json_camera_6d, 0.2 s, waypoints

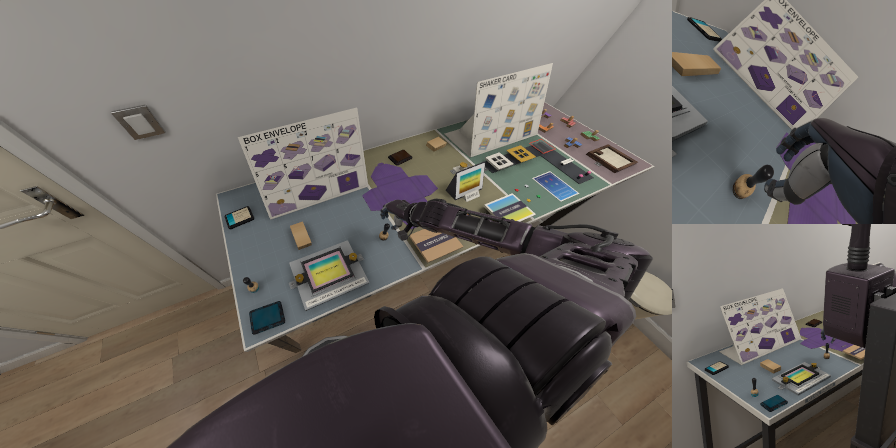R 174 -8 729, -5 46 89, -48 -79 38, 33, tips 13 17 104, 20 62 105, 5 62 105, -8 34 56, -18 33 50. Base. Head -29 57. Camera 712, 0 -54 -84
{"arm": {"position": [0.174, -0.008, 0.729], "rotation": [-0.876, 0.408, -0.259, -0.480, -0.791, 0.380], "gripper": 0.033, "thumb": [0.013, 0.017, 0.104], "index": [0.020, 0.062, 0.105], "middle": [0.005, 0.062, 0.105], "ring": [-0.008, 0.034, 0.056], "little": [-0.018, 0.033, 0.050]}, "base": [0.000, 0.000, 0.000], "head": [-0.497, 1.000]}

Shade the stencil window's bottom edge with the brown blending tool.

{"arm": {"position": [0.173, 0.006, 0.751], "rotation": [-0.876, 0.408, -0.259, -0.480, -0.791, 0.380], "gripper": 0.033, "thumb": [0.013, 0.017, 0.104], "index": [0.020, 0.062, 0.106], "middle": [0.005, 0.062, 0.105], "ring": [-0.008, 0.033, 0.056], "little": [-0.018, 0.033, 0.049]}, "base": [0.000, 0.000, 0.000], "head": [-0.498, 1.000]}
